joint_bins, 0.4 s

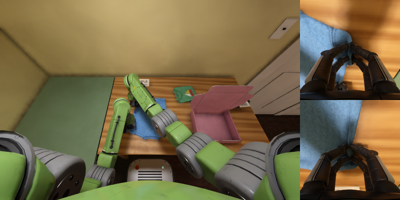R joints -33 31 22 40 142 114 86, 539 103 17, 0 0 -100, 0 100 0, 0, tips 19 -8 147, 18 5 146, -18 7 148, -18 -8 147. L joints -11 -30 45 93 53 -139 -25, 371 139 18, 0 0 -100, 0 100 0, 0, tips 18 6 148, 18 -9 147, -18 -7 148, -18 9 148. Torso joints 718. Base. Head 0 57. Camera 101 1 752, 54 0 -84, 0 -100 0

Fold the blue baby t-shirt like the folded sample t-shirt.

129 123 132 132 129 131 126 0 128 128 128 128 128 128 128 128 128 128 128 128 128 126 132 128 131 125 131 0 128 128 128 128 128 128 128 128 128 128 128 128 128 128 128 128 128 128
